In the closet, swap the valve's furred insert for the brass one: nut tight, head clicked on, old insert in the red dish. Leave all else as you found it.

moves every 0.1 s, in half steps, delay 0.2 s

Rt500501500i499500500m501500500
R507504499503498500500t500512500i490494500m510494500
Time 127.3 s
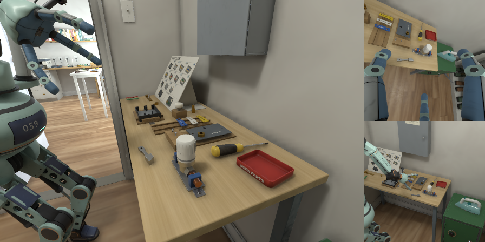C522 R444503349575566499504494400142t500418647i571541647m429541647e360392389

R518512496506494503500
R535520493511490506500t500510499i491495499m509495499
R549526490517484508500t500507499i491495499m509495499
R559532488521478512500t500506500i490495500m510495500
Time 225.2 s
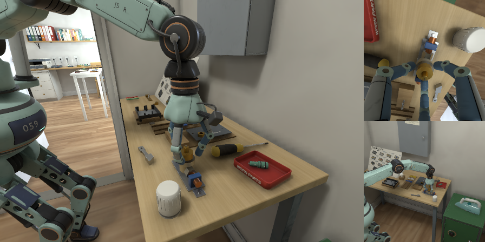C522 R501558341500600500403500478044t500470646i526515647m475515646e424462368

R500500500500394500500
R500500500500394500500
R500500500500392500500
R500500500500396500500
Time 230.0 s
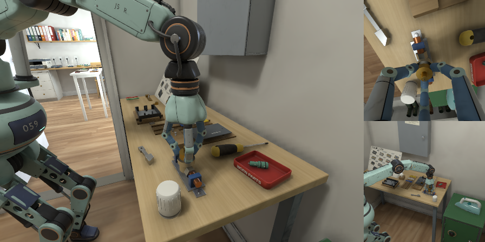C522 R501558341500600500588500452028t500478646i519511646m481511646e424463367

R500500503499606499500
R499498501499606499500
R500498500500606500500
R501500501500608500500
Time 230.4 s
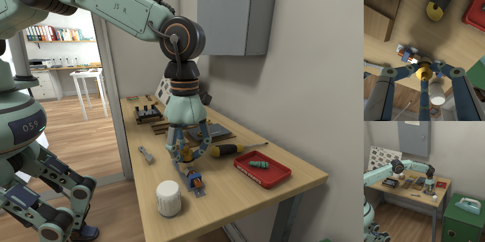C522 R501559341500600500526500403028t500478646i519511646m481512646e424463367

R501498501499606499500
R500498500499604499500
R500500500499596499500
R500500500500582500500i471485482m525482483
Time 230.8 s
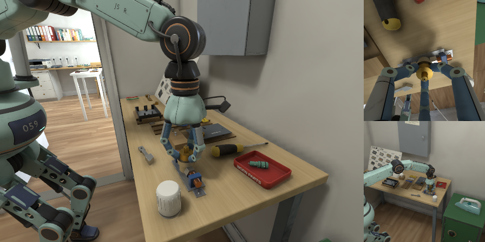C522 R501559341500600500448500415028t500478646i519511646m481512646e424463367

R501498501500568500500
R500498500500556500500
R500498500499544499500
R500498500499536499500i470486482m523480483
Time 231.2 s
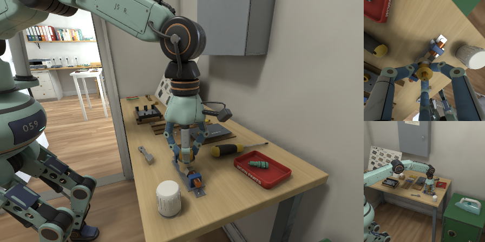C522 R501559341500600500410500457028t500479646i520510646m482512646e424463367

R500498500500526500500
R500498500500520500500
R500498500500516500500i469489481
R500498500500512500500
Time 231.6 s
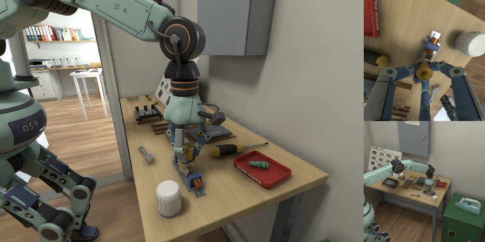C522 R501559341500600500402500480028t500478646i521509646m483512645e424463368

Ri468490481m521479484
hold
hold
hold
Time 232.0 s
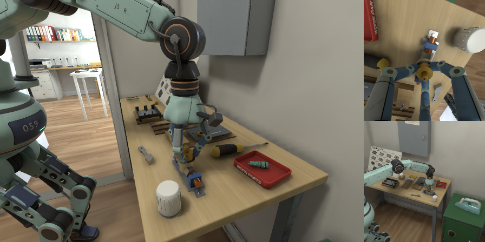C522 R501559341500600500401500486028t500478646i521509646m483512645e424463368

Rt501522489i467490481m521478484
R500496500
hold
hold
R500496500500514500500
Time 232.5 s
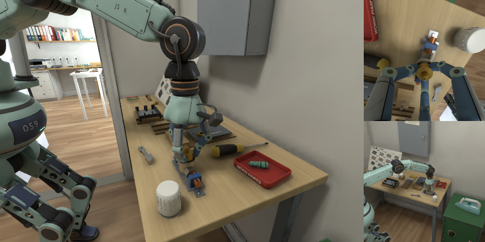C522 R501559341500600500401500486028t500478646i521509646m482511645e424463368

R500496500500524500500
R500496500500518500500
hold
hold
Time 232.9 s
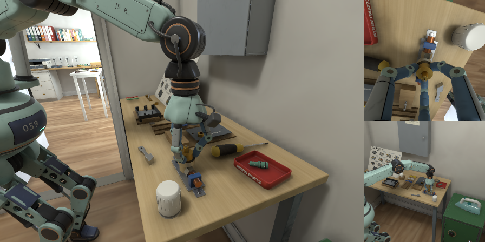C522 R501559341499600500400499494028t500478646i520510646m482510645e424463368

Rt501522489i467490481
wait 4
R500496500501504499500
R500496500501508499500
hold
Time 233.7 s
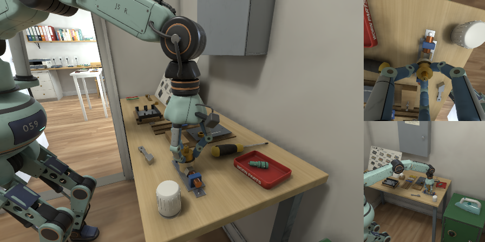C522 R501559341499600500400499496028t500478646i520511646m482510645e424463368

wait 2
Rt501511495i483494492m512490493
R500496500499502499500t500499500i499500500m501500500
Rt500498500i502501500m498501500
R500494500t500496500i503502500m496501500
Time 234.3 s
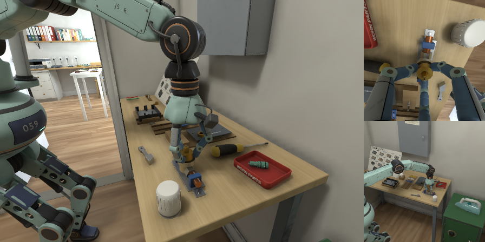C522 R501558342500600500400500498028t500478646i521510646m482511645e424463367

R500484500t500490500i508506500m490504500
R499470499500500500500t500482500i514510499m483509500
R496454493501494501500t500486501i511508500m487508501
R493442482501488501500
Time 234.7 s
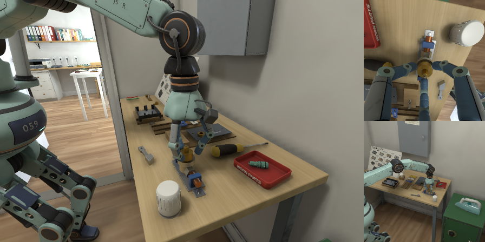C522 R501556341500600500400500499043t500470646i526514647m475514646e424461368

R484456454500484500500
R475474425500482500500
R471494410500480500500
R472504411500480500500
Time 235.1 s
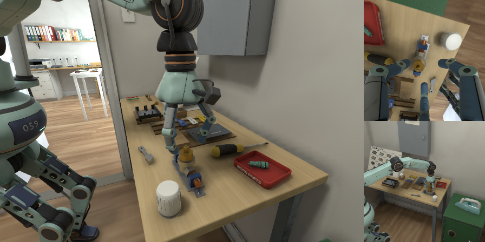C522 R498546334500600500401500489066t500459647i535520647m465520647e422455366

R477522430499482501500
R484536448499486501500
R490538470500490500500
R497532489500494500500
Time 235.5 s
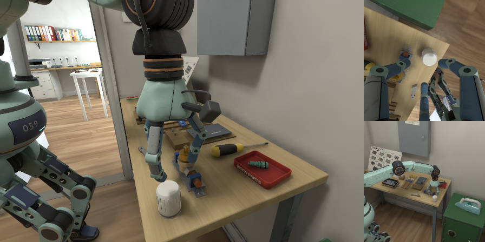C522 R493548317500600500403500475066t500459647i535520647m465520647e419459356

R500516497
hold
hold
hold
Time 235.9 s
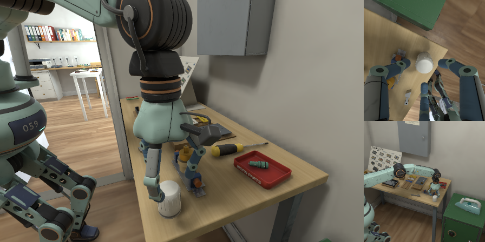C522 R492554314500600500404500472066t500459647i535520647m465520647e419465354

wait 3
R501504501
hold
R500502500
hold
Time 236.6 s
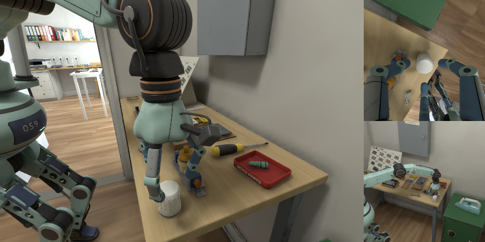C522 R492554314500600500404500472066t500459647i535520647m465520647e419465354

hold
R500514500
R500530500
R499544501
R499552501
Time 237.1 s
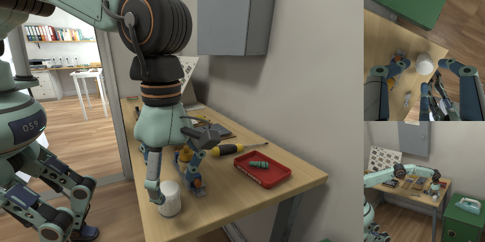C522 R492556314500600500404500472066t500459647i535520647m465520647e419465354

R500542500
R500528500
R500514500
hold
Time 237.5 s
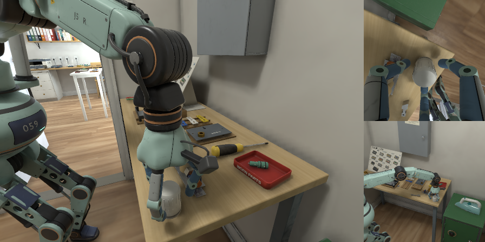C522 R492565314500600500404500472066t500459647i535520647m465520647e420472353

hold
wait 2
Rt500506500i496497500m504497500
R500498500500498500500
Rt500506500i496497500m505497500
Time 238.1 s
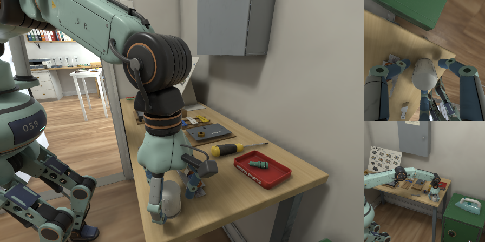C522 R492567315500600500404500472066t500459647i535520647m465520647e420473353

Rt500506500i495498500m505498500
Rt500506500i495498500m505498500
Rt500506500i495498500m505498500
Rt500506500i496497500m504497500
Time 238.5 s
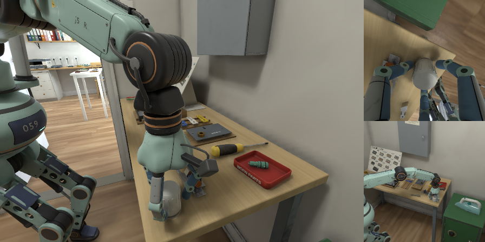C522 R492566315500600500404500471052t500467647i530517647m470517647e420473353

R500500500500498500500t500506500i496497500m504497500
Rt500501500i500499500m502499500
Rt500515494i482490492m518490492
Rt500528485i466480479m533481479
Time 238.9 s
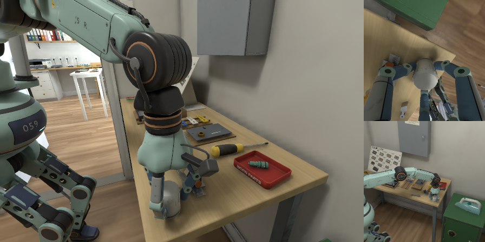C522 R492566315500600500404500470043t500472648i526516647m474515647e420473353

R500498500t500537477i457475466m543475466
R500484500500498500500
R500464500500494500500t500534479m542476467
R500440500500486500500
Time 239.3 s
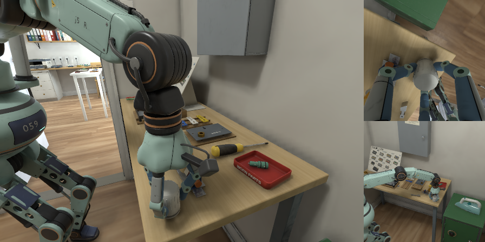C522 R492566315500600500405500470038t500476646i524515646m476514646e420472353

R500418503500478500500
R504410518500472500500
R510414538500466500500
R522442566501462501500
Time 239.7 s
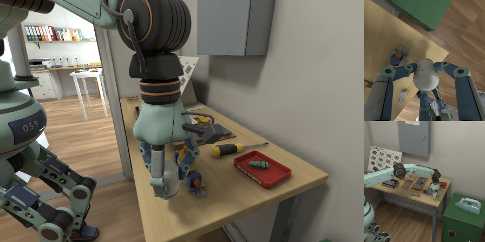C522 R492552315500600500409500458038t500476645i524515646m476514646e419464354

R531472589501464501500
R532494593500468503500
R526502582500472500500
R518512556500480500500
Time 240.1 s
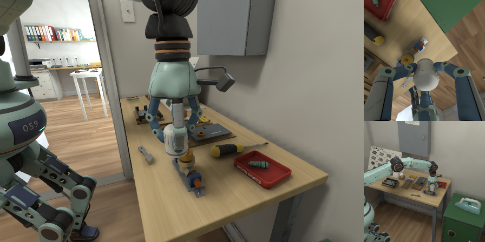C522 R497541331500600500424500435038t500476645i524515646m476514646e420454362

R509518528500488500500
R506516511
hold
R500500500
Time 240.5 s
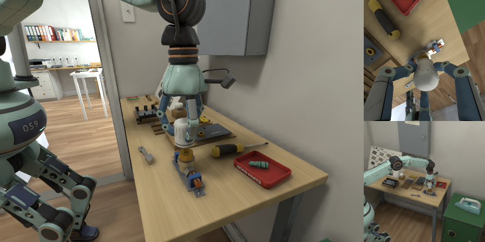C522 R501544341500600500433500426038t500476645i524515646m476514646e422454368

Rt500533480m543477466
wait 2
R500500500
R501504501
R501508501
R501510501
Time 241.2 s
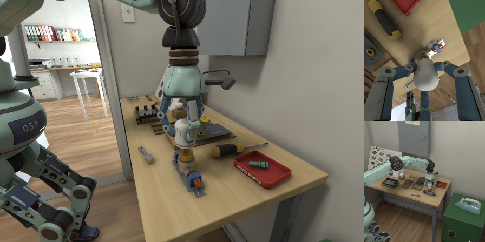C522 R501544341500600500433500426038t500476645i524515646m476515646e422455368

R501510501
R500510500
R500510500
R500512500
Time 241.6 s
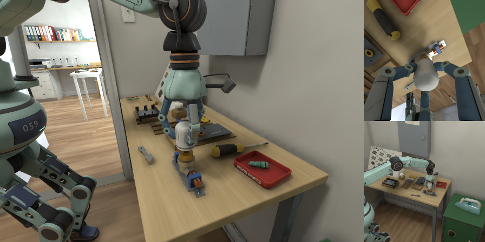C522 R501546342500600500433500426038t500476645i524515646m476515646e423456368

R500512500
R500510500
R500510500
R500510500
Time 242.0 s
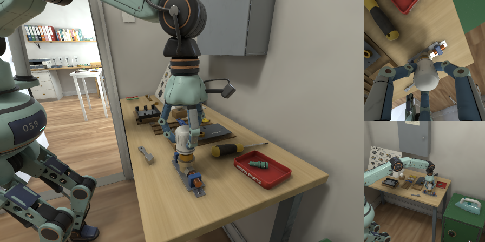C522 R501549342500600500433500426038t500476645i524515646m476515646e423457368

R500510500
R500510500
R500510500
R500510500
